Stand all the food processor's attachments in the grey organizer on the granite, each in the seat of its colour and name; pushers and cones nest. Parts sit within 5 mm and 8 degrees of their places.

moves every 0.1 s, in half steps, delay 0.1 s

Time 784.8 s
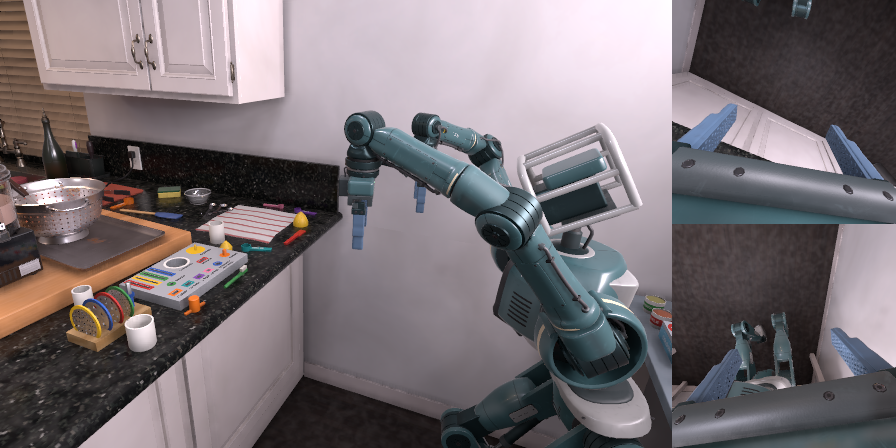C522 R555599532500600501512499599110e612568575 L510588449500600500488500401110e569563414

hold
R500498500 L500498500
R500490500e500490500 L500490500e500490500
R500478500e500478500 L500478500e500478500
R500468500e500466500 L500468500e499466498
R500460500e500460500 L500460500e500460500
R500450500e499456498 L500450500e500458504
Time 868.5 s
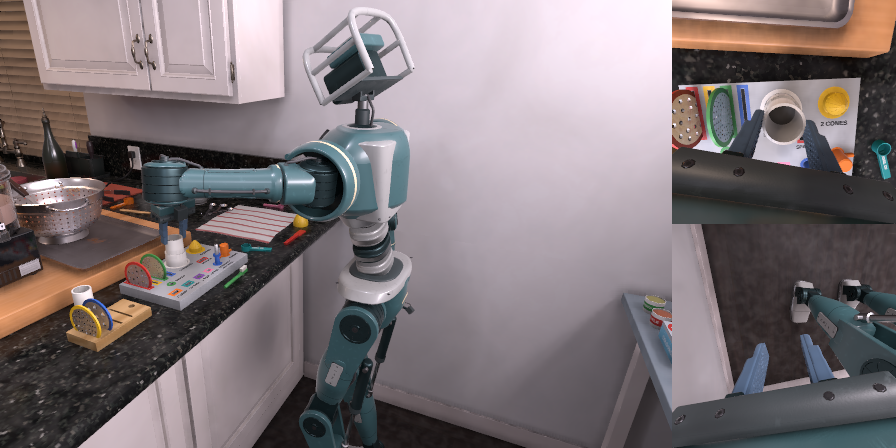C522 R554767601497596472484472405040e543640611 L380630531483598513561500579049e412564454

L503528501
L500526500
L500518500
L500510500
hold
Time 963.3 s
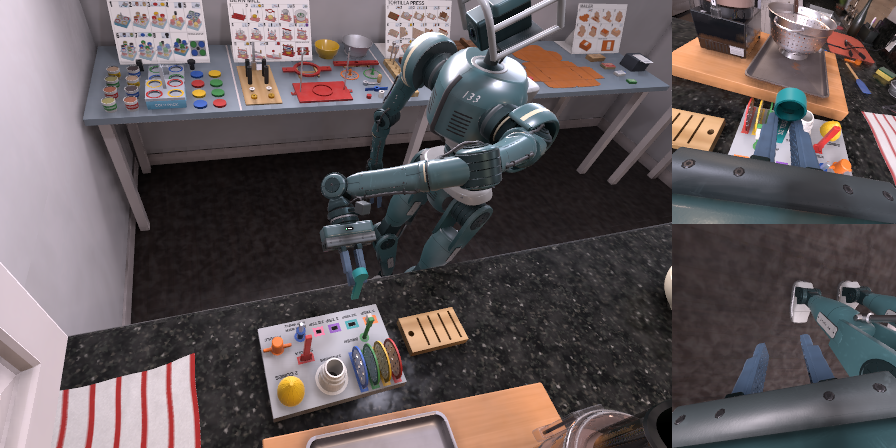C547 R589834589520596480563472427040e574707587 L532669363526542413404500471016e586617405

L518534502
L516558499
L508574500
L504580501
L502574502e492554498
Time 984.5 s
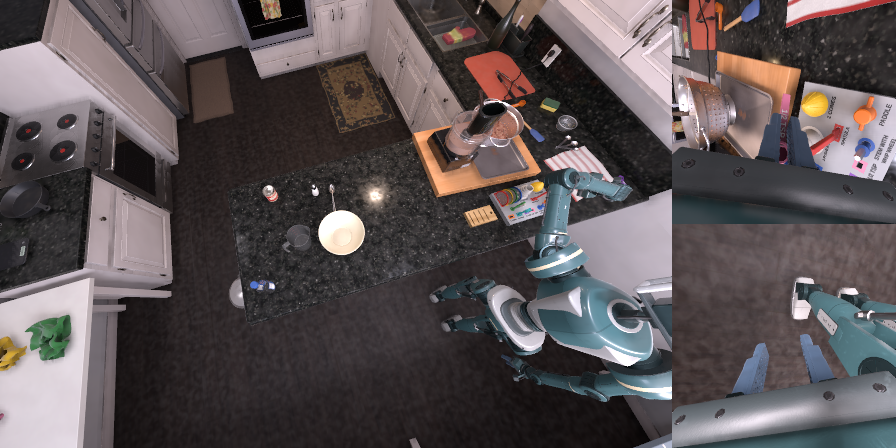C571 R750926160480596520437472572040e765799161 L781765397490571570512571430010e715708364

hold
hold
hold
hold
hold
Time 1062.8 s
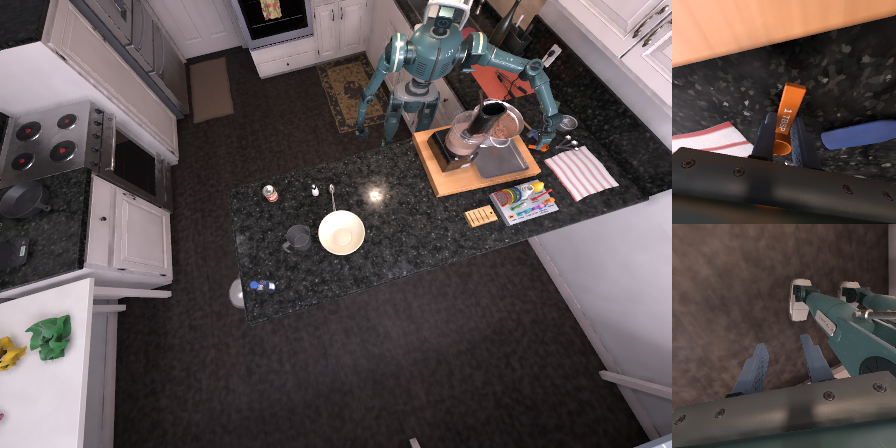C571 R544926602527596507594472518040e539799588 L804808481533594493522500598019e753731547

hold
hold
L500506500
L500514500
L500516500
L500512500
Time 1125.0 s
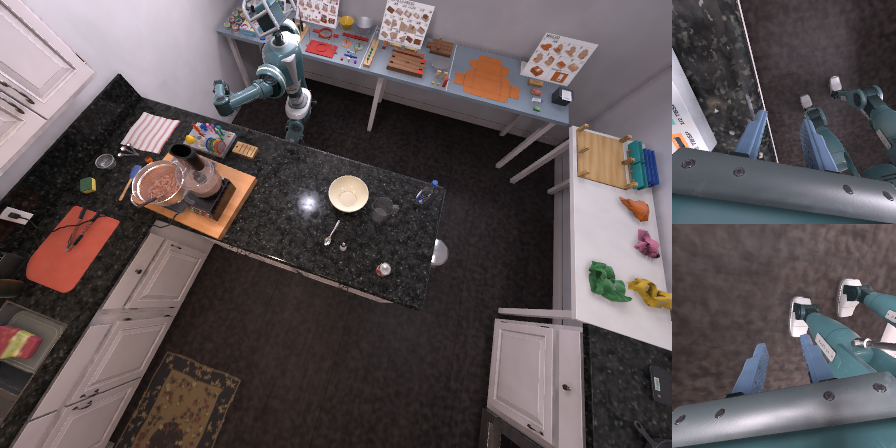C571 R440951692504596472508472404040e429824698 L321822569500600500566500575042e349745503

L498500501 B535494501
B541493501
B547492500
B552491500
B557490501
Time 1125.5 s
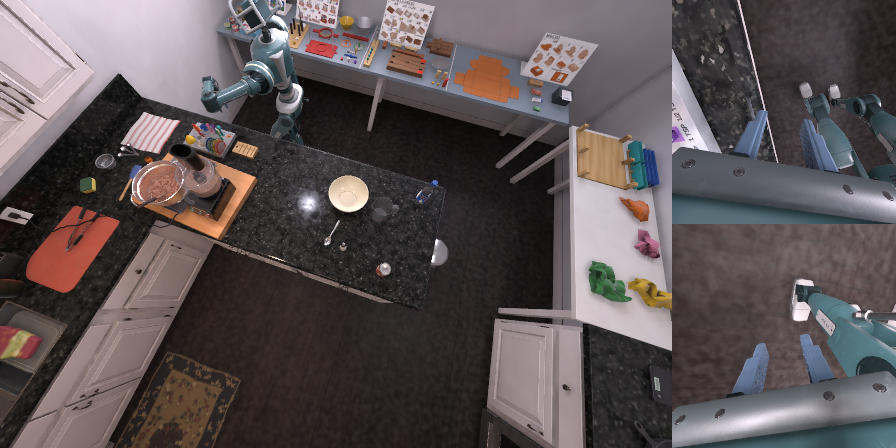C571 R420951699504596472508472404040e410824704 L300822576500600500566500576042e330745509

B561489501
B565488501
B568488501
B571487501
B572487500
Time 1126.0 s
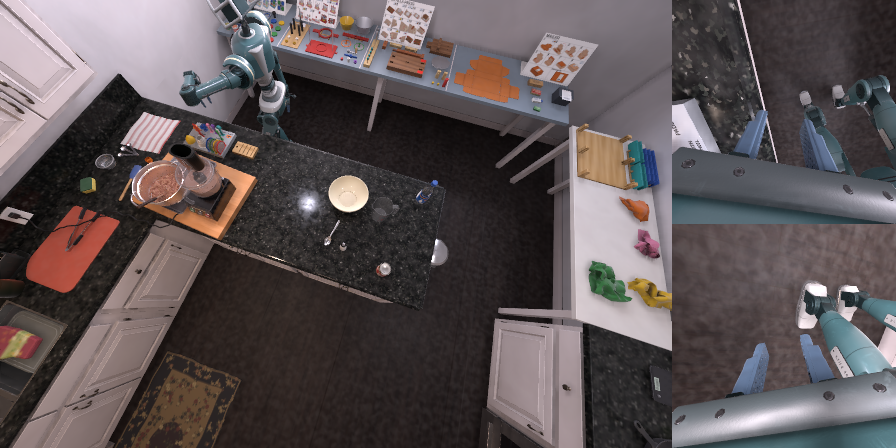C571 R387951710504596472508472404040e378824715 L268822587500600500565500576042e299745520

B573487500
B573487501
B573487501
B571488501
B569488501
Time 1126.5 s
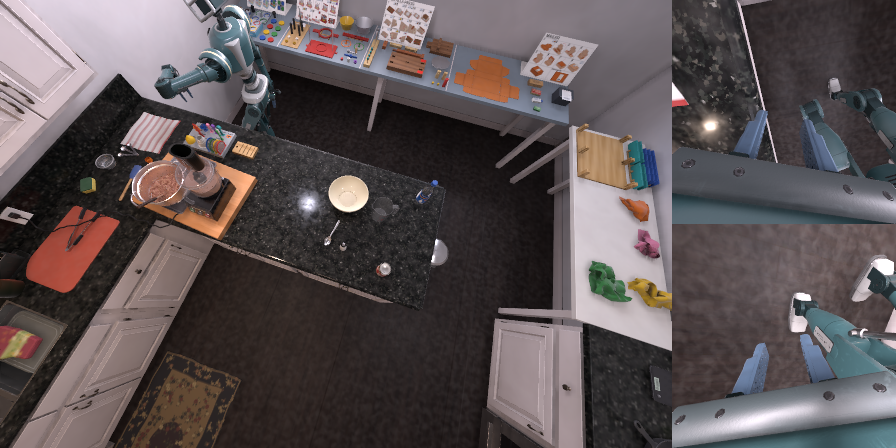C571 R350951723505596472508472404040e341824728 L231822600500600500565500576042e262745533

B567488501
B564488500
B560489500
B554491501
B549492501
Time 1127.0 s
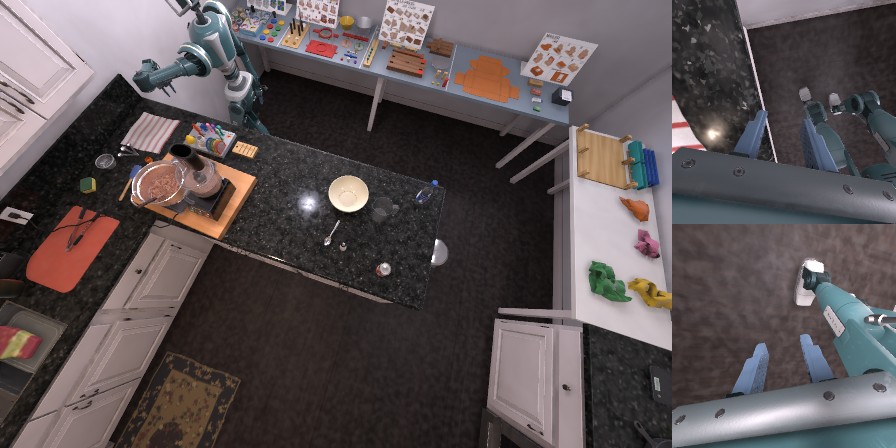C571 R317951734505596472509472404040e308824740 L198822611500600500565500576042e229745544

B543492500
B538493500
B531494500
B524496501
B517497500
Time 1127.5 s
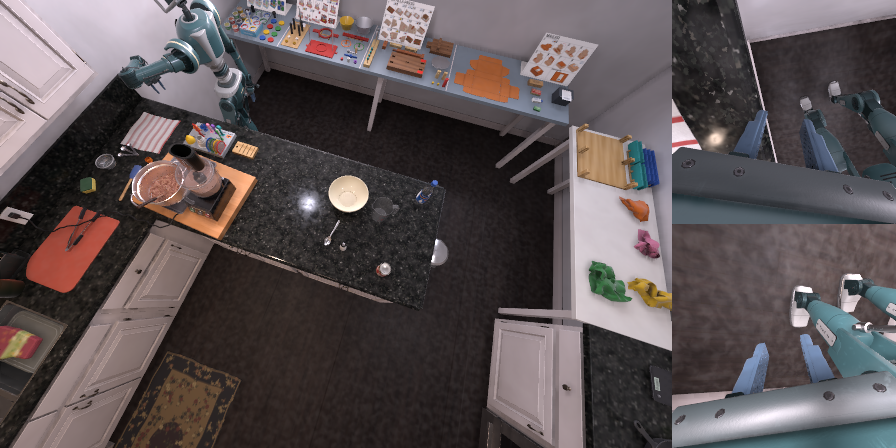C571 R298951741505596472509472404040e286824747 L179822618500600500565500576042e208745551

B510499500
hold
hold
hold
hold
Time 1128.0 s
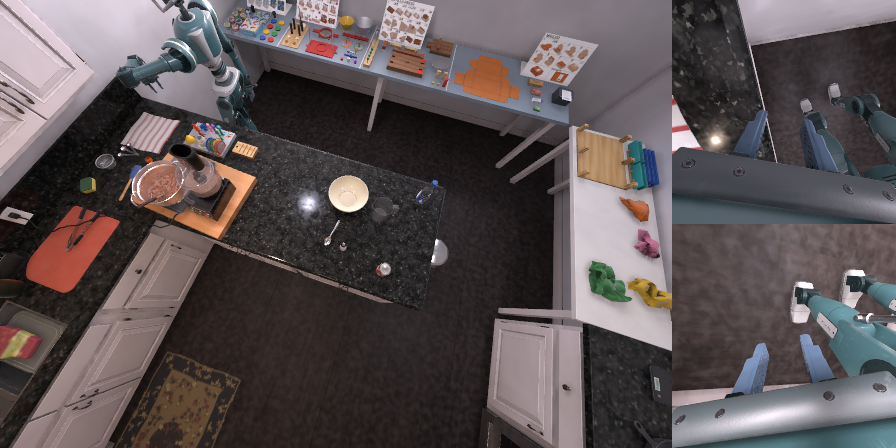C571 R294951742505596473509472404040e281824748 L176822618500600500565500576042e204745553

hold
L501476487497502497500
L504454468493502494500
L506450439491502493500
L508462412490504491500
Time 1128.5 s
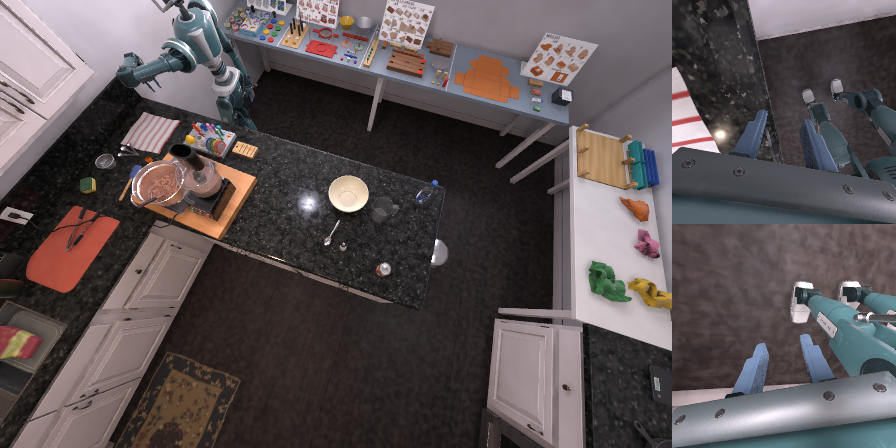C571 R294951742505596472509472404040e282824748 L176816614502600497566501576042e206744551

L509474394489504489500
L508482388489504489500
L509488385490502491500
L509492385490502491500
L508494386490504491500
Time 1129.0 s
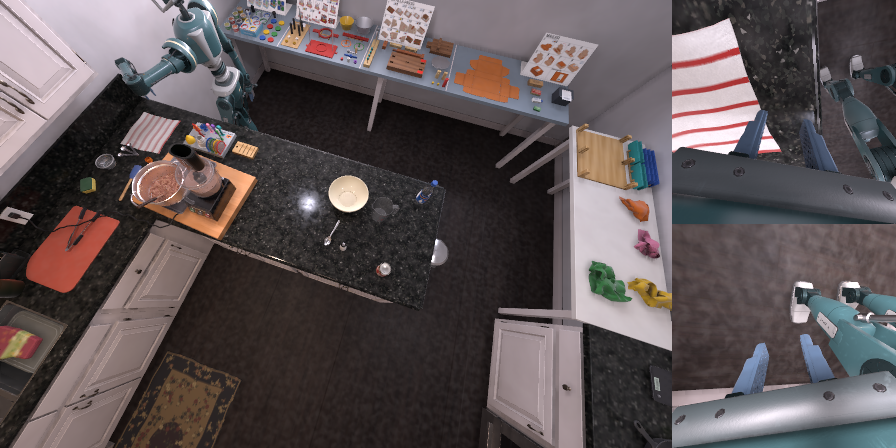C571 R294951742505596472509472404040e282825748 L179810586511599488568501574042e222746538

L508494386491504493500
L507496384491502493500
L509496385491502493500
L508498386490504491500
L508498386490504491500
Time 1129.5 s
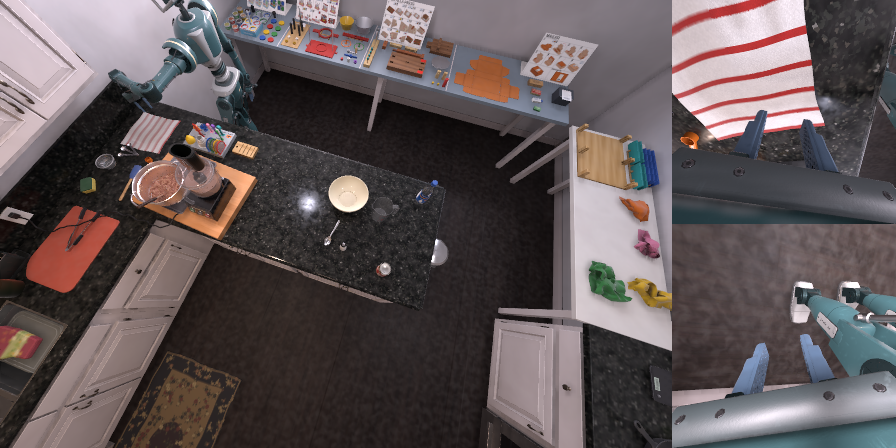C571 R294951742505596472509472404040e282824748 L182809556517597481570502572042e237751531

L508498386491502493500
L509498385491502493500
L509500383490504491500
L507500384490504491500
L507500384489502494500
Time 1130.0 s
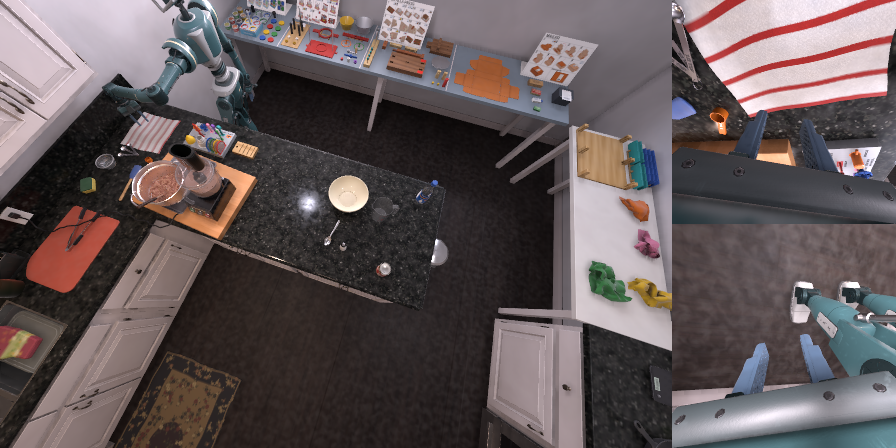C571 R294951742505596472509472404040e282824748 L185809525524593474572501570042e245754530

L508500386489502494500
L508502386490504491500
L506504387490504491500
L506504387488504492500
L507506388488504492500
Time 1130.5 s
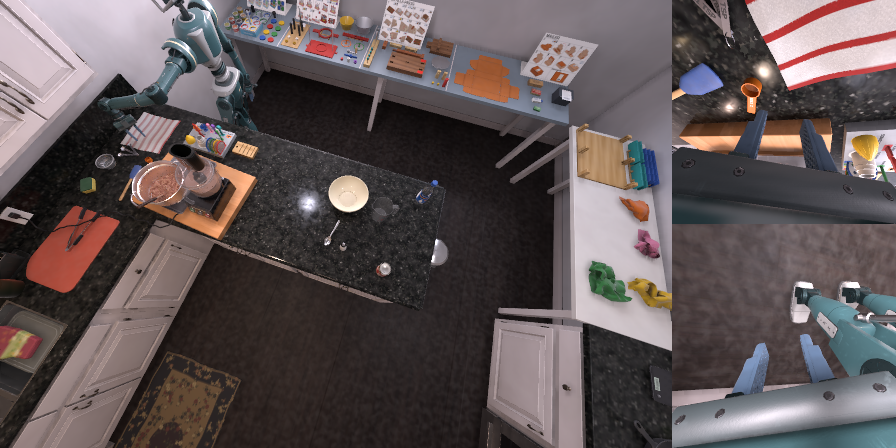C571 R294951742505596472509472404040e282824748 L188809493531588465573501568042e243753530

L505510400490504491500e459490511
Re500500500 L504514413490504491500e452488514
L501520436490504491500e458492514
L499522457491504493500e465502510
L498518479e479506507
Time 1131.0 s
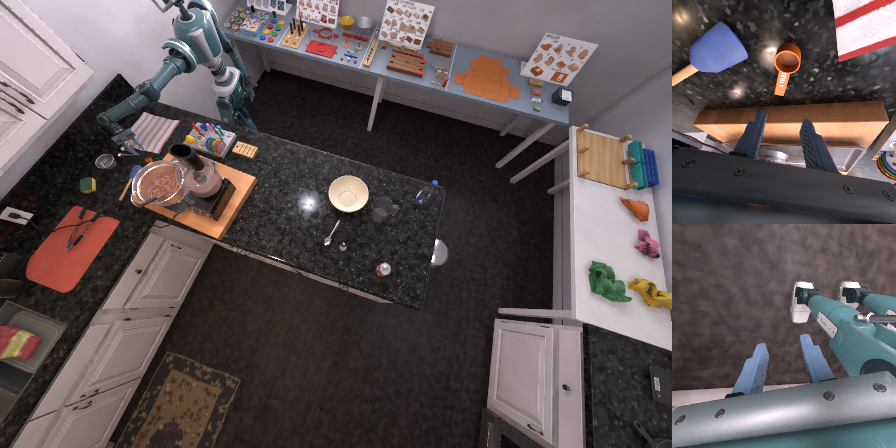C571 R294951742505596472509472404040e282825748 L190813474537583459575499566042e234752532

hold
L497502499498500501500
L498500501
hold
L498502501
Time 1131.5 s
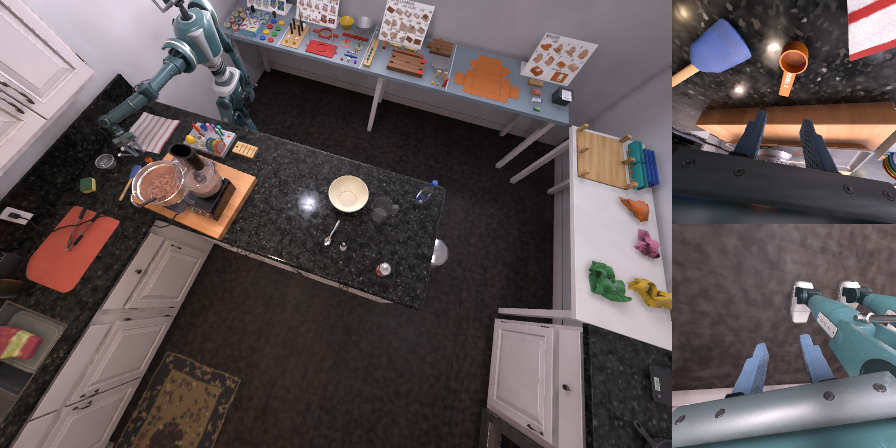C571 R294951742505596473509472404040e281824749 L190815472538582457576500566042e231752534

L495516504
L492534506500498500500
L493546505
L496550502
L500546500
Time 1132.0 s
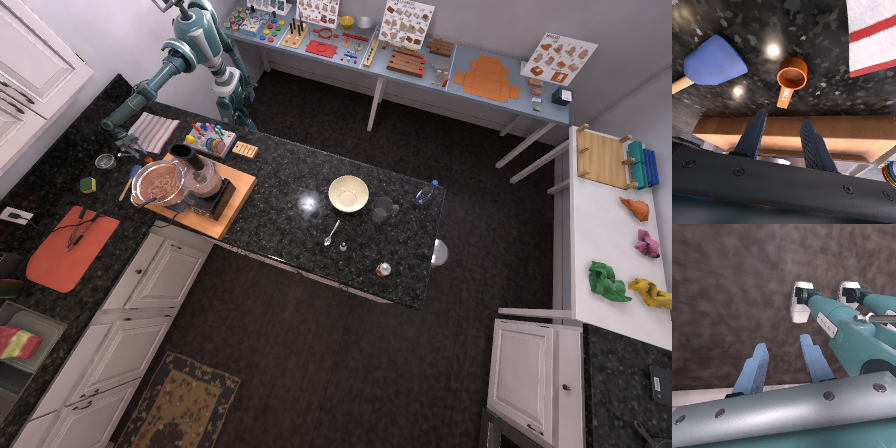C571 R294951742505596472509472404040e281824749 L188822473538582457575500566042e228754535

L500538500
L500522500
hold
hold
hold
hold
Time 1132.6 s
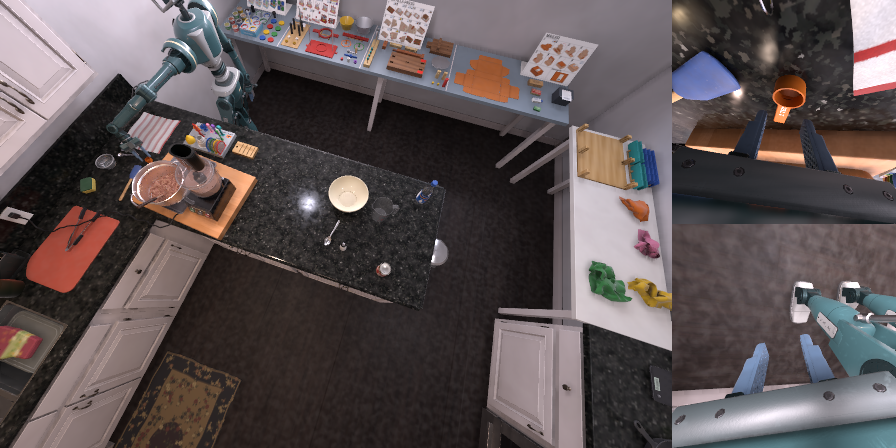C571 R294951742505596472509472404040e281824749 L188829473538582457575500566042e225757536

L506512493
L511526485
L514532481500498500500
L513532484
L512526488
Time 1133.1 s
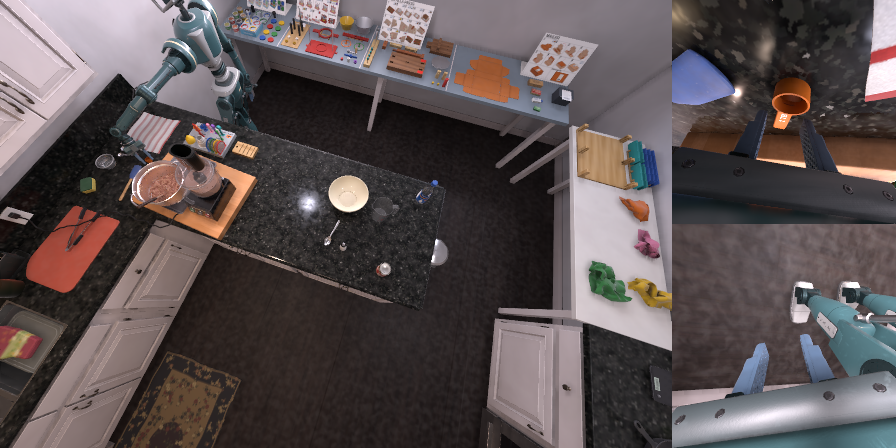C571 R294951742505596472509472404040e281824749 L191834470538582457574500567042e223759538

L509518492
L504508494
hold
L500500500
L501500502500500500470
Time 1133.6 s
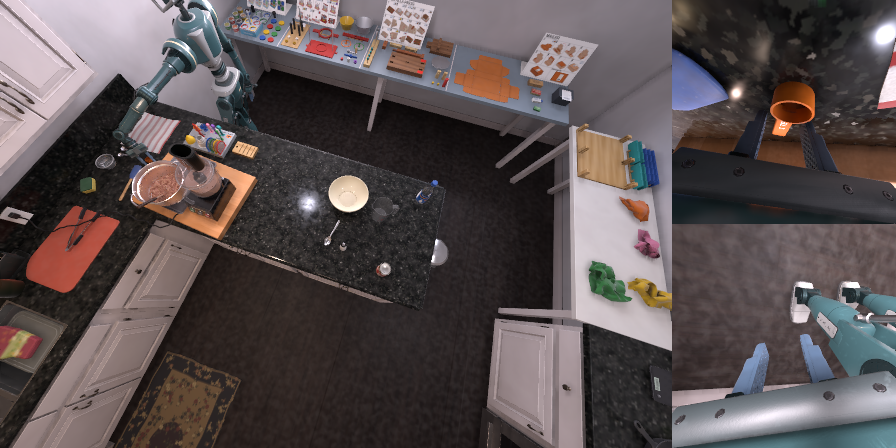C571 R294951742505596472509472404040e281824749 L192837468538582457575500567042e222762539

hold
hold
hold
hold
hold
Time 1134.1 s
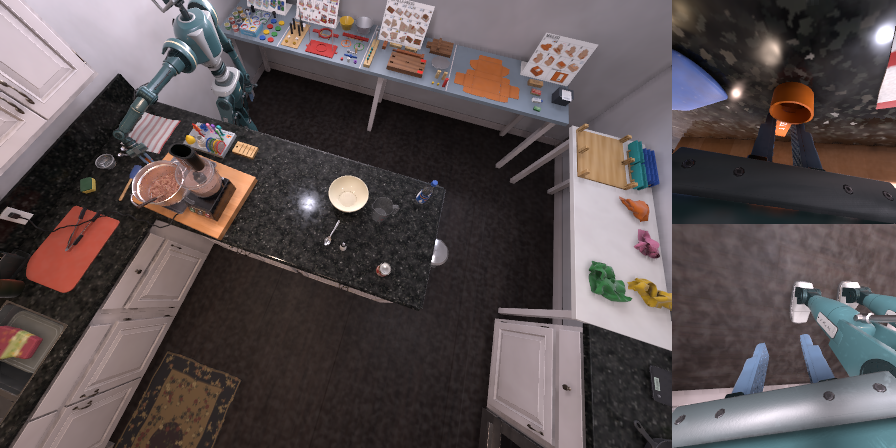C571 R294951742505596472509472404040e281824749 L192837468538582457575500567019e222762539

L499500498500500500492
hold
hold
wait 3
L501480502
L499460507503500501500
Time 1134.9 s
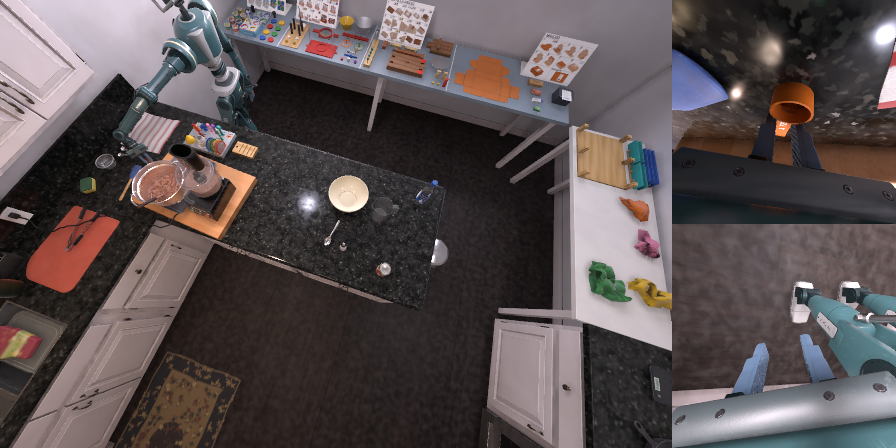C571 R294951742505596472509472404040e281824749 L192837468538582457575500567019e222761538

L497446529507500506500
L494444557509500507500
L491452586510500509500
L490462604510500509500
L490472613510500509500
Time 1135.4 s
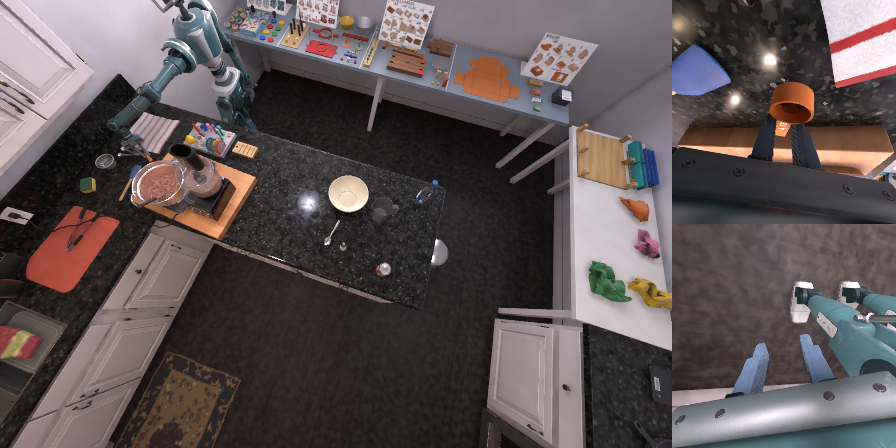C571 R294951742505596472509472404040e281824749 L191824482533587462575500566019e240754531

L491478615511500506500
L489484618511500506500
L488486618511500506500
L489488618511498506500
L490490619509498507500
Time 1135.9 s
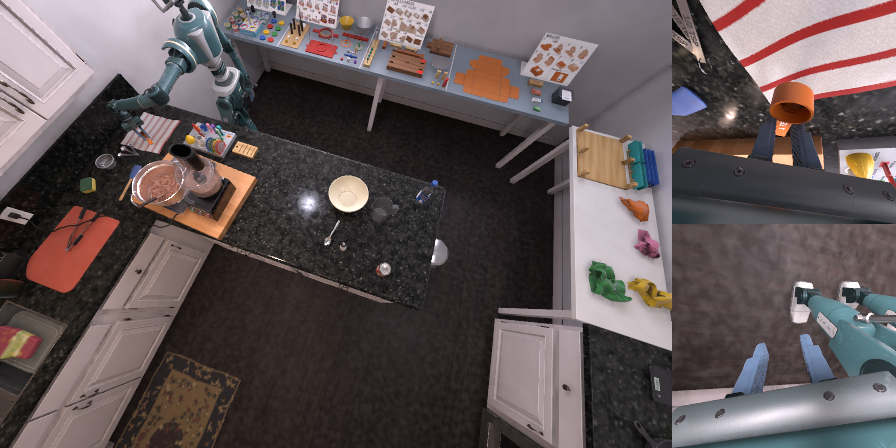C571 R294951742505596472509472404040e281824749 L188819509527591469575501566019e246754529

L490492619509500507500
L490494619511500506500
L489494618511500506500
L488496620511500506500
L488496620511500506500
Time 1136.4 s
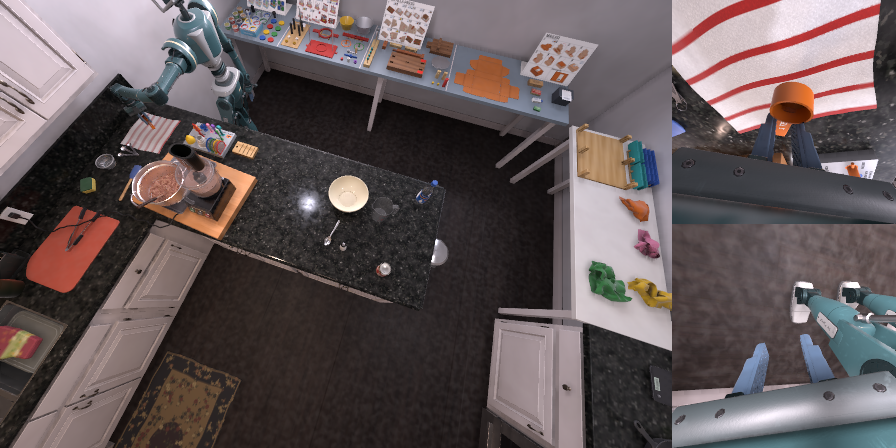C571 R294951742505596473509472404040e281824749 L184816542520595477575501566019e242753530

L490496619509500505500e454486513
Re500500496 L490496619509500505500e446480517
L489498618509500507500
L489498616511498506500
L490498619511500506500
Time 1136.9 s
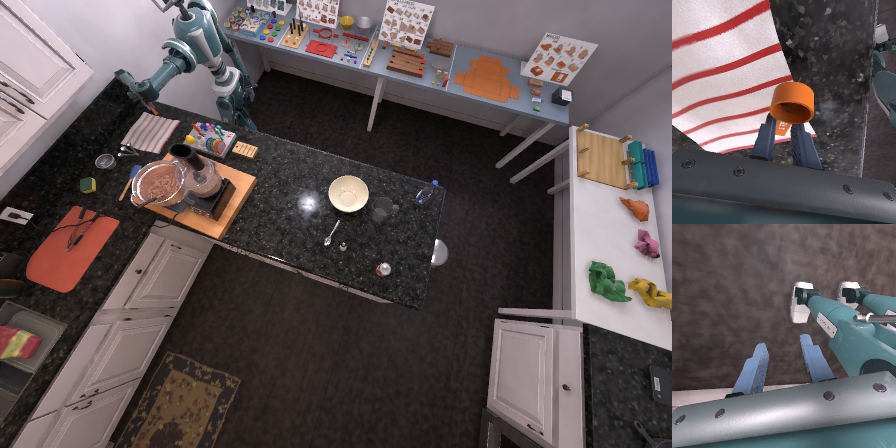C571 R294951742505596472509472404040e281825748 L181815570514598483575501566019e231750534

L489498618510500509500
L489498618510500509500e431484543
L489498616512500508500e432482549
L489500611512500508500
L490500598513500510500
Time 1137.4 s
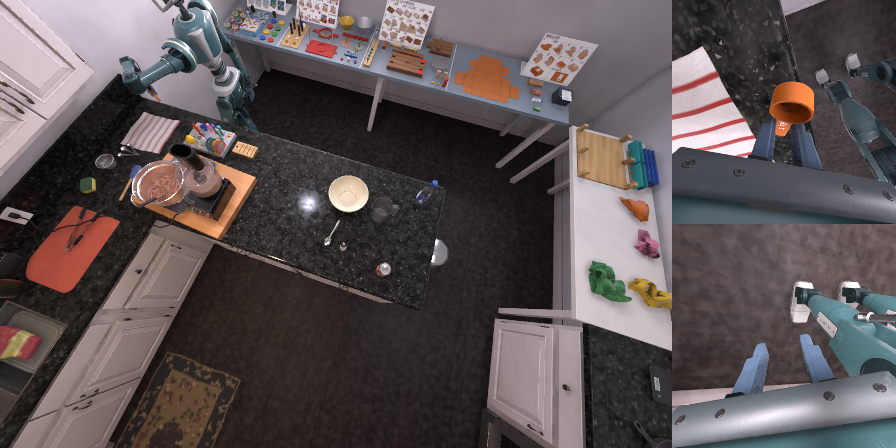C571 R294951742505596472509472404040e282825748 L178814601507599492575500566019e213746544

L492500582514500512500
L495500550
hold
hold
hold
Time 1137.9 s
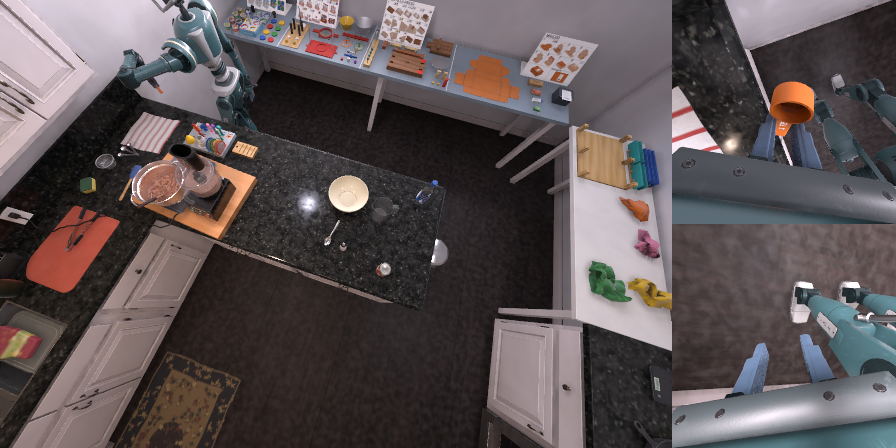C571 R294951742505596472509472404040e281825748 L176815619500600500575500566019e205746551

hold
hold
L499500498
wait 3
B498500500
B495501500
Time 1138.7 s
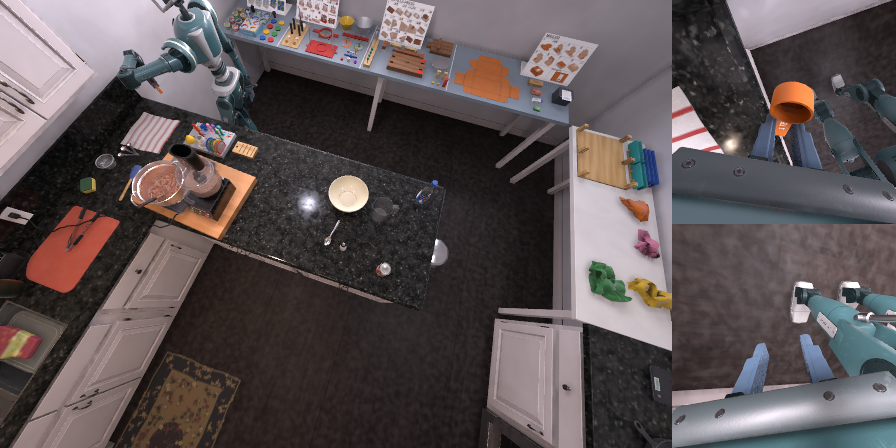C571 R294951742505596472509472404040e281825748 L176815618500600500575500566019e205746551

B489502500
B483503500
B477504500
B472505500
B467506500
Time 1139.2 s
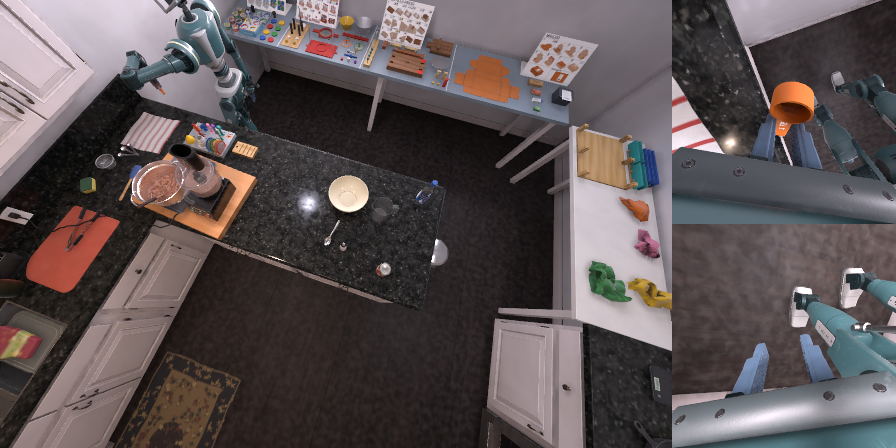C571 R302951739505596472509472404040e291825745 L184815616500600500575500566019e214746548

B462507500
B457508500
B452509499
B448510499
B444511500
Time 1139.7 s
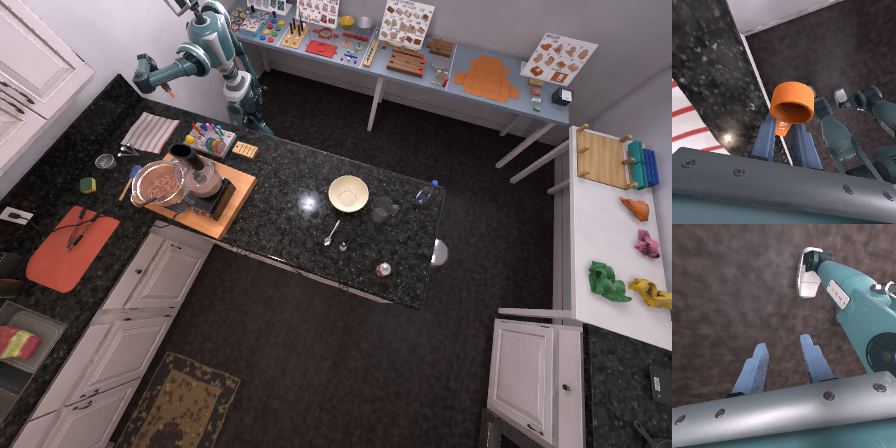C571 R321951733505596472509472404040e308825739 L202815609500600500575500566019e231746542

B440511500
B436511500
B434512500
B432513500
B429513499
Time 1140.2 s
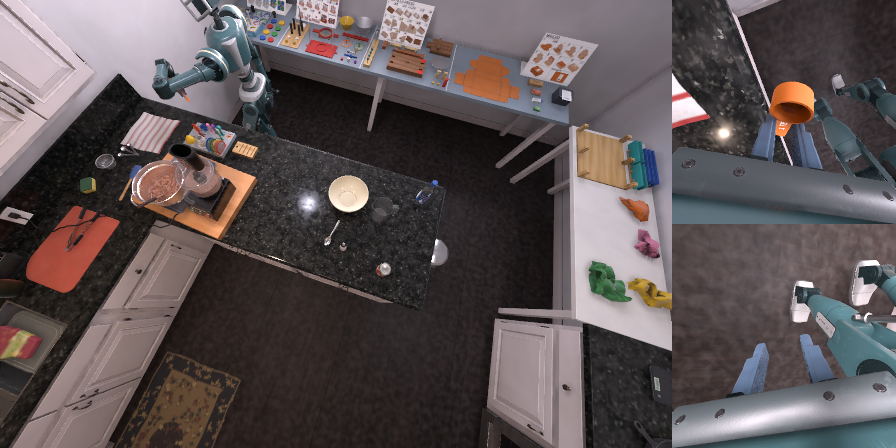C571 R352951722504596472509472404040e339825728 L233815599500600500575500566019e262746531

B427513499
B426514500
B425514500
B425514500
B425514499
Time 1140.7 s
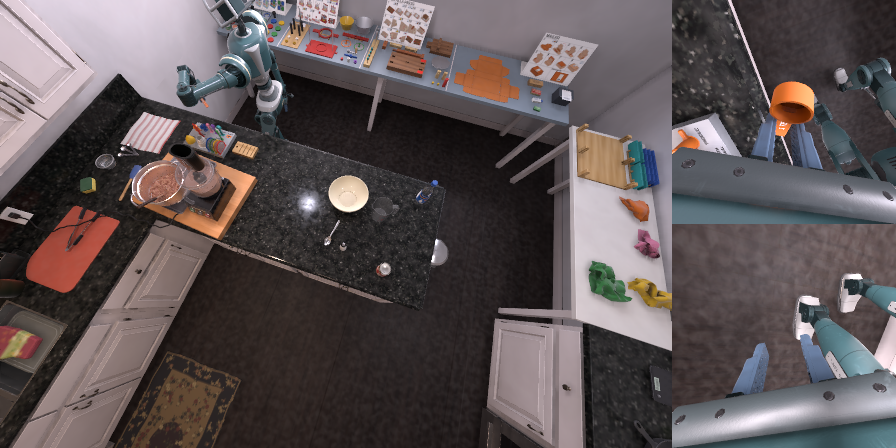C571 R389951709504596472508472404040e376825715 L270815586500600500575500566019e299746518

B426514499
B426513499
B428513500
B430513500
B432512500
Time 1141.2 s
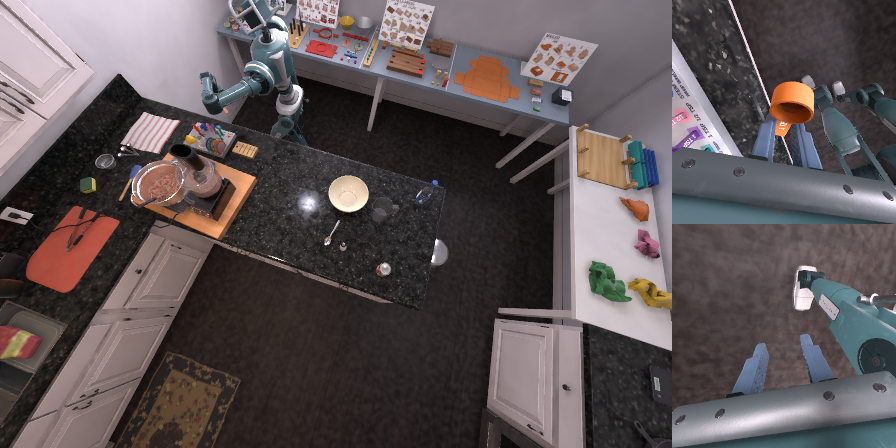C571 R426951696504596472508472404040e414825702 L308815573500600500576500565019e336746505

B435512500
B438511500
B441511499
B445510499
B449510500
